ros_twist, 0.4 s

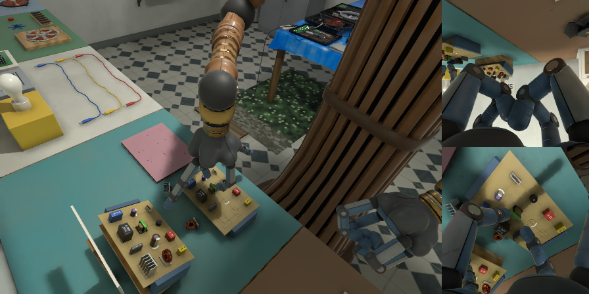R 509 -50 86, 1 2 -100, -17 99 2, 30, tips 0 -25 178, 145 0 158, 0 25 179, -146 0 158. L 397 274 138, 73 -26 -63, -18 82 -54, 0, tips 0 5 97, 5 -5 108, 0 -13 126, -9 4 120. Base. Camera 756 315 652, -42 -58 -70, -84 53 6

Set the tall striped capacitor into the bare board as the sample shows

right_twist: {linear: {x: -0.001, y: 0.000, z: 0.041}, angular: {x: 0.00, y: 0.00, z: 0.00}}
right_gripper: {position: 0.030}
right_thumb: {thumb_x: 0.000, thumb_y: 0.000, thumb_z: 0.000}
right_index: {index_x: 0.002, index_y: 0.000, index_z: -0.002}
right_middle: {middle_x: 0.000, middle_y: 0.000, middle_z: 0.000}
right_ring: {ring_x: 0.000, ring_y: 0.000, ring_z: 0.000}
left_twist: {linear: {x: 0.000, y: 0.000, z: 0.000}, angular: {x: 0.00, y: 0.00, z: 0.00}}
left_gripper: {position: 0.000}
left_thumb: {thumb_x: 0.000, thumb_y: 0.000, thumb_z: 0.000}
left_index: {index_x: 0.005, index_y: 0.000, index_z: 0.005}
left_middle: {middle_x: 0.000, middle_y: 0.000, middle_z: 0.000}
left_ring: {ring_x: 0.000, ring_y: 0.000, ring_z: 0.000}
cmd_vel: {linear: {x: 0.000, y: 0.000}, angular: {z: 0.000}}
